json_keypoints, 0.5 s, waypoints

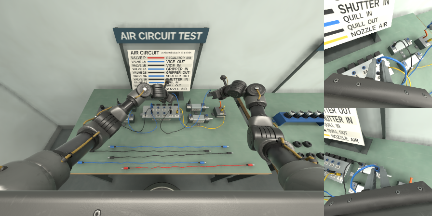R 719 -338 182, 57 30 -77, 47 -88 0, 12. L 687 -60 177, 50 -40 -77, -63 -78 0, 12. Base. Head 0 52. Camera 131 -1 775, 62 0 -79, 0 -100 0
{"right": {"points": [650.6, -374.2, 274.1, 711.1, -324.2, 181.9, 726.0, -352.2, 181.9]}, "left": {"points": [627.5, -11.7, 268.6, 677.3, -72.6, 176.6, 697.3, -47.9, 176.5]}, "base": [0.0, 0.0, 0.000], "head": [0.001, 0.900]}

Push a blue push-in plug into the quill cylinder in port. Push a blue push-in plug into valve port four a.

{"right": {"points": [646.7, -373.9, 276.6, 710.3, -329.1, 184.7, 719.7, -346.8, 184.8]}, "left": {"points": [623.9, -11.7, 270.6, 677.8, -68.0, 178.9, 690.4, -52.5, 178.9]}, "base": [22.4, 0.0, 0.000]}
